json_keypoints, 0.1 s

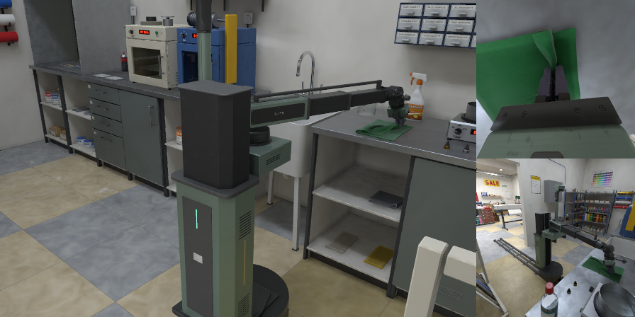R 926 -336 916, 37 -18 -91, -5 -98 17, 5. Base. Camera -1202 -900 1485, 74 57 -36, 62 -79 1
{"arm": {"points": [882.5, -314.5, 1025.6, 927.0, -324.0, 913.9, 925.7, -348.7, 918.3]}, "base": [0.0, 0.0, 0.000]}

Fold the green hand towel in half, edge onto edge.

{"arm": {"points": [885.2, -318.8, 1025.2, 928.4, -328.2, 912.9, 927.1, -353.1, 917.4]}, "base": [-0.1, 0.0, 0.000]}
